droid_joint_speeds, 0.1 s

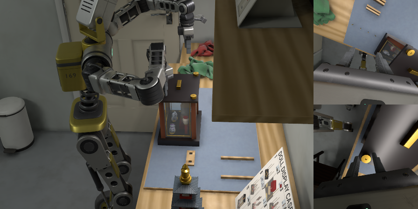R joints 102 50 -89 133 -77 92 148, 304 -153 269, 0 0 -100, 90 44 0, 36. L joints 108 39 -96 91 105 -95 -129, 472 179 319, 0 0 -100, -1 -100 0, 60. Torso joints 466. Base. Camera 217 -1663 1186, 4 84 -54, 99 -8 -6

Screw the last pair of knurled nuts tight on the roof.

[0.00, 0.01, 0.00, 0.01, 0.00, 0.00, -0.01, 0.67, -0.04, 0.35, -0.03, 0.15, -0.13, 0.00, 0.18, 0.45, 0.000, 0.000, 0.000, 0.00]
